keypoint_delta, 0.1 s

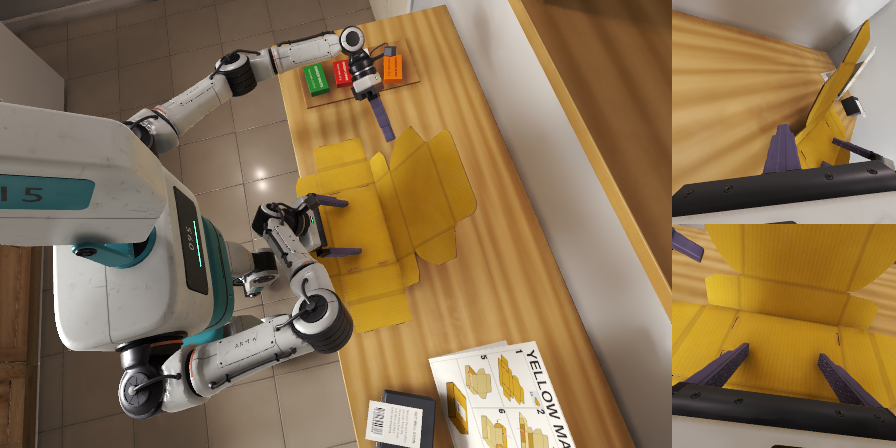R -38 972 319, 66 73 16, 24 0 -97, 128. L 77 913 556, 37 57 -73, -22 -71 -67, 0. Base. Camera 1852, -7 94 32, 100 8 0

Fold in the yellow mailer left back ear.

R503508501497504500496504499 L507502495488521509483526517
